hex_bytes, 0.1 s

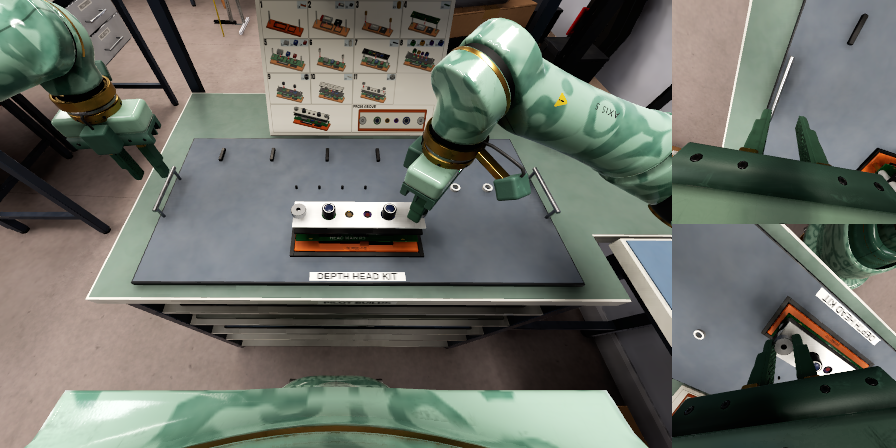R 138 344 245, 0 100 0, -65 0 -76, 23. L -334 343 327, -1 100 -1, 99 1 13, 34. Base. Head 0 58. Camera 451, 0 85 53, 100 0 0

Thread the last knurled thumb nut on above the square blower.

8008008008008007C9A80800800800800800800B1D800800800800800
